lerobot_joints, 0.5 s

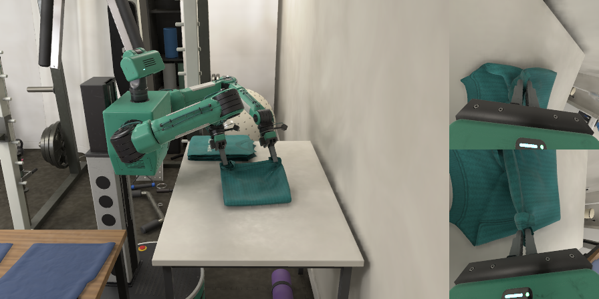R joints 112 -9 -110 109 -80 98 -83, 406 37 892, 27 -52 -81, 16 -80 57, 7. L joints 97 42 -104 104 94 -43 75, 631 81 892, 27 -53 -81, 16 -80 57, 7. Torso joints 533. Base. Camera 563 -1604 1657, -9 92 -39, 100 9 -2
{"right_j1.pos": 111.7, "right_j2.pos": -8.6, "right_j3.pos": -110.2, "right_j4.pos": 108.8, "right_j5.pos": -80.1, "right_j6.pos": 97.8, "right_j7.pos": -83.4, "right_grip.pos": 6, "left_j1.pos": 97.2, "left_j2.pos": 41.6, "left_j3.pos": -104.2, "left_j4.pos": 104.2, "left_j5.pos": 93.8, "left_j6.pos": -43.4, "left_j7.pos": 75.4, "left_grip.pos": 6, "t1.pos": 533.3, "forward.pos": 0.0, "left.pos": 0.0, "turn_left.pos": 0.0}

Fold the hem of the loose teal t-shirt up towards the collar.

{"right_j1.pos": 109.7, "right_j2.pos": -11.7, "right_j3.pos": -112.4, "right_j4.pos": 106.4, "right_j5.pos": -80.9, "right_j6.pos": 97.3, "right_j7.pos": -82.6, "right_grip.pos": 5, "left_j1.pos": 94.3, "left_j2.pos": 43.4, "left_j3.pos": -104.4, "left_j4.pos": 104.6, "left_j5.pos": 92.4, "left_j6.pos": -40.5, "left_j7.pos": 73.8, "left_grip.pos": 5, "t1.pos": 532.9, "forward.pos": -0.1, "left.pos": 0.0, "turn_left.pos": 0.0}
